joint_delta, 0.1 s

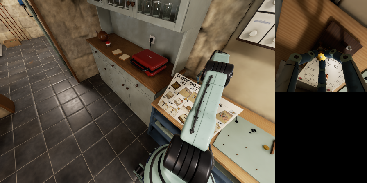R joints 74 65 42 8 71 103, 174 -668 907, 0 1 -100, -100 -2 0, 17, tips 0 -17 146, 14 9 146, -13 11 146. Torso joints 281. Base. Camera 32 159 1529, 51 -42 -75, -64 -77 0

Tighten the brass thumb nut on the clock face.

R500499501501500654485t500521488i477487485m523481482 B500500500
